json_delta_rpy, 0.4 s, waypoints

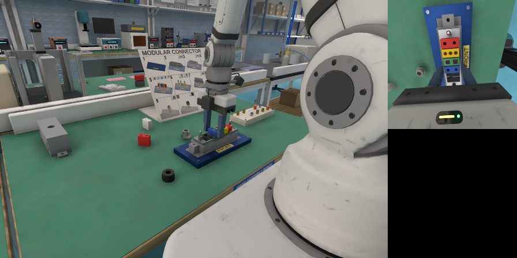R 431 -173 66, 1 -1 -100, -100 -1 -1, 44. Base. Camera 26 275 346, 67 -61 -42, -66 -75 4

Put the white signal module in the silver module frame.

{"arm": {"position": {"x": 2.0, "y": 1.1, "z": 24.4}}, "base": {"forward": -0.1, "left": 0.0, "turn_left": 0.0}}
